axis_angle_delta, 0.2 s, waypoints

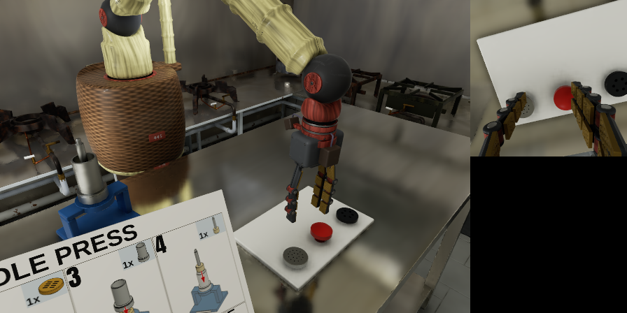R 826 62 99, -2 -1 -100, 13 99 -1, 68. Base. Camera 1156 -380 518, -70 53 -48, 61 79 -1

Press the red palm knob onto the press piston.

position: 2.5 2.5 -1.6; rotation: 0.08 -0.12 0.99 7.0
base: 0.0 0.0 0.0
